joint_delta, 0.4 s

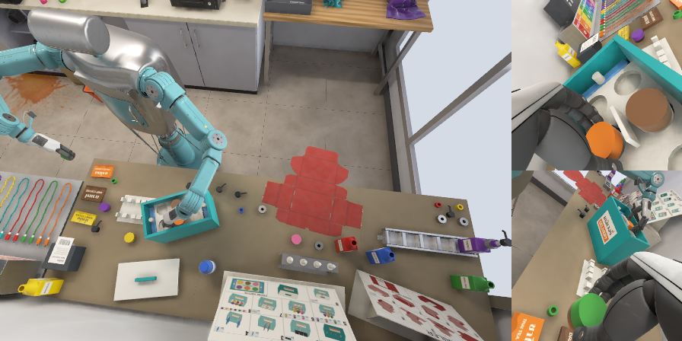R joints 106 50 -103 112 114 -50 -36, 420 -120 263, 0 0 -100, 3 100 0, 40, tips 15 18 124, 21 73 125, 4 74 125. L joints 31 58 -3 79 85 -83 -51, 481 468 194, 0 0 -100, -69 72 0, 50, tips 16 -14 125, 21 -79 126, 4 -80 125. Torso joints 326. Base. Camera 526 853 1205, -35 -15 -93, -38 92 -1

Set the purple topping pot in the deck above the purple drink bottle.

R500500500500500500500486t500504500i500498500m500499500 L516508499511504484517501t500500500i500500500m500500500 B500500500
